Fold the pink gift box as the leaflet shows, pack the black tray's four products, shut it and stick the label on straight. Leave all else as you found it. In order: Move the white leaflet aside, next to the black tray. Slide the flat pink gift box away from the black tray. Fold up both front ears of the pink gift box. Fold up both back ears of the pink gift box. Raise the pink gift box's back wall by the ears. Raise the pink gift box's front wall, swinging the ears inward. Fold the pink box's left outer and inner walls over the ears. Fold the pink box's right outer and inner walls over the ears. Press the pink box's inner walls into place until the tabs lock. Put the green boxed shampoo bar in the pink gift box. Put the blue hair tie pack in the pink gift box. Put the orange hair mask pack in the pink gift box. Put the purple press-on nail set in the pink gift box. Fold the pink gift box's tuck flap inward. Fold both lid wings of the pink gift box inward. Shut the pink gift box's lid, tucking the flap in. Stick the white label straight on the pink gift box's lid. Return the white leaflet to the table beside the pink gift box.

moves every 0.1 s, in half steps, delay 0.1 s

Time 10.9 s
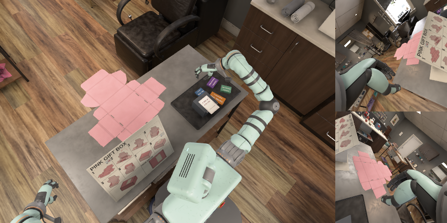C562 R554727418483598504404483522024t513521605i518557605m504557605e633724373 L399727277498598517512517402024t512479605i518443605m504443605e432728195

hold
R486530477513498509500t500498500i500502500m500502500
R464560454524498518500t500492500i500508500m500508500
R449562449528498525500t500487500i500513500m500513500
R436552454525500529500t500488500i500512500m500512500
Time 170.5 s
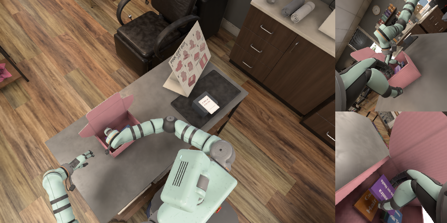C562 R433799361513598512431500573047t514507605i517567605m503567605e515755362 L410780323525590534446543427040t513487605i518435605m503435605e419766231

R504528498t500511499i500493499m501497499
R504510498t500504500i500498500m500499500
Rt500499500i500501500m500501500
Rt500499500i500501500m500501500
Rt500498500i500502500m500502500
Rt500498500i500502500m500503500
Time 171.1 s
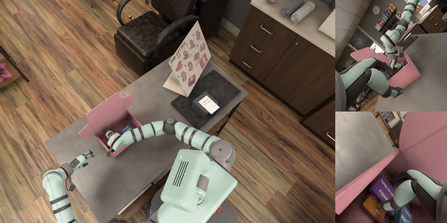C562 R433805361512598512431500572050t514506605i517568605m503568605e516759361 L410780323525590534446543427040t513487605i518435605m503435605e419766231

Rt500494500i500507500m500507500
Rt500495500i500507500m500507500
Rt499498500
hold
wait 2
R504456500
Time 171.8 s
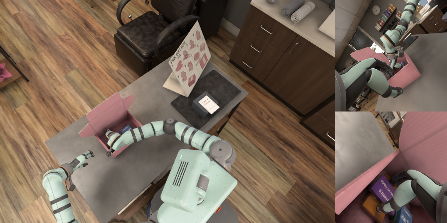C562 R433805361512598512431500572062t513501605i517576605m503576605e516759361 L410780323525590534446543427040t513487605i518435605m503435605e419766231

R504414500t500502500i500497500m500497500
R506400501t500507500i500492500m500491500e493454513
R510400503502500504500t500511500i500488500m500488500e498454518
R519402510505500509500t500511500i500488500m500488500
R528404517507498515500t500510500i500488500m500488500 L506498501
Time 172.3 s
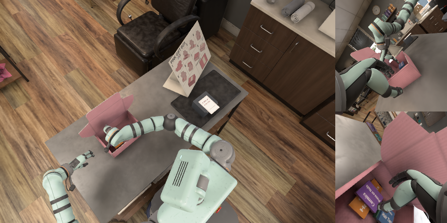C562 R433785361511599513431498572050t513507605i517570605m503569605e516751365 L410780323525590534446543428040t513487605i518435605m503435605e419766231

R534406519508498517500t500510500i500490500m500490500 L517504508504500496500
R536408520508498519500t500510500i500495500m500495500 L529508515509500491500
R534408519508498519500t500500499m500499500 L535512515513498491500
R530406521510500519500t500504499i500495499m500497499 L535514515513498491500
R522406522510500519500t500502500i500498500m500498500 L535514515513500491500
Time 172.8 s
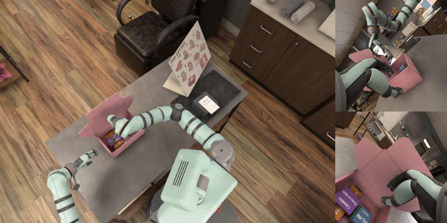C562 R441760367494598520431482570024t513520605i517557605m503557605e524743375 L415782325530587540449550430040t513487605i518435605m503435605e421771231

R512408523508498519500t500504500m500499500 L535512515513500491500
R499406526508498519500t500508499i500496499m500498500 L535512515513500491500
R487412529510500519500t500502500i500501500m501500500 L535514515513500491500
R470430539509498515500t500503500i500498500m500499500 L533518515511500491500
R457452550505498513500t500498501i500502501m500501501 L529520515511500491500
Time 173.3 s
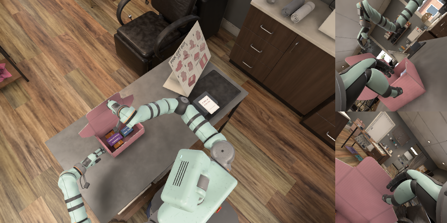C562 R441735374476593528436463567016t513525604i517553605m503555605e527733378 L424787330537578550454562437040t513487605i518435605m503435605e427780232

R459478544503500508500 L519520510
R471496533 L510516503
R486500519 L506506501
L504500498
hold
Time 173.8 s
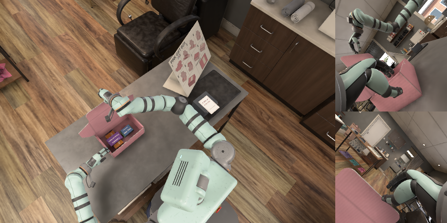C562 R431729385471591530437458566019t513523605i517555606m503556606e524730376 L428792333540574554456567440040t513487605i518435605m503435605e431785233

hold
L502496500
hold
L504496502
R502498498
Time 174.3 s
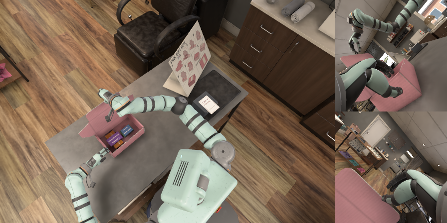C562 R431729385471591531438458566019t513523605i517555606m503556606e524730376 L428792332540574554456567440040t513487605i518435605m503435605e431785233

L504496502
R504498498
L502496500
hold
R504506500 L502498498
R504520498e506508505 L504504498
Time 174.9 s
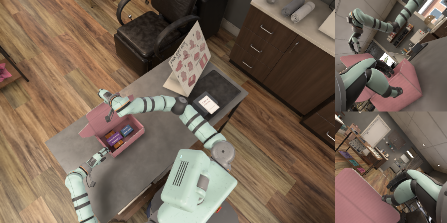C562 R431729384471591531438458566019t513523605i517555606m503556606e524730376 L428792333540574554456567440040t513487605i518435605m503435605e431785233

R504530498 L504510498502498500500
R506534501 L504512498
R506530501 L504508498500500500500
R504520498
R504510500
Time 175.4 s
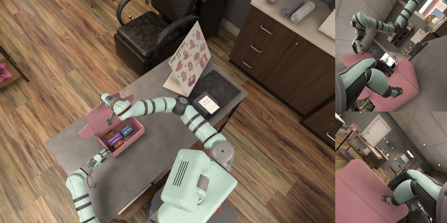C562 R432737384471591531438458566019t513523605i517555606m503556606e526734377 L428794333540574555457568440041t513487605i518434605m503433605e432787233

R504504500 Lm500503500
Li500502500
Lm500504500
Rt500506500i500494500m500494500
Li500503500m501505500
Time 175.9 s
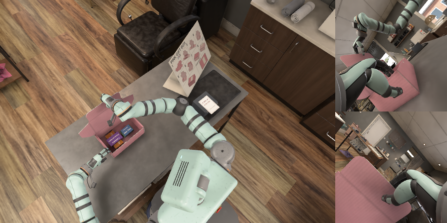C562 R432739384471591531438458566019t513523605i517555606m503556606e526735378 L428794332540574555457568441041t513487605i518433605m503432605e432787233

Rt500507499i500494499m500493499 Lm501505499
Rt500506499i500493499m500493499
Rt500505500m500494500 Lm500506499
Rm500495500 Li499503500
Rt500499500i500499500m500499500
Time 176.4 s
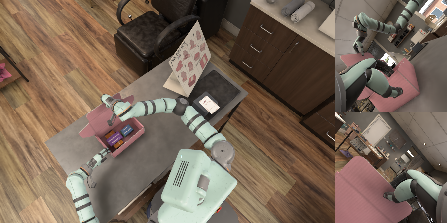C562 R432739384471591531438458566002t513531605i517546605m503546606e526735378 L428794333540573555457568441041t513487605i518434605m503433605e432787233

Rt501512495i500492497m500496498
Rt503525487i499484492m501492495 Lm501506500
Rt505533480i498479488m501489493
R504498498506500505500t504531482
R509502493517500516500i498479488m500488493 Li500502500m501507499
R515504487526500525500
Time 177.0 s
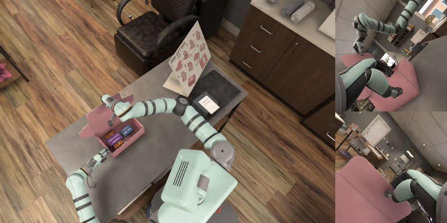C562 R432740384470590532438456565000t513535603i518544605m504545605e527736378 L428794333540573555457568441040t513487605i517435606m503433606e432787233

R517508486528498525500 Li501502499
R516510485526498525500
R516510485526500527500e519530508
R518514484526500525500e518528506
R518516484524500522500 Li500502500m500507499
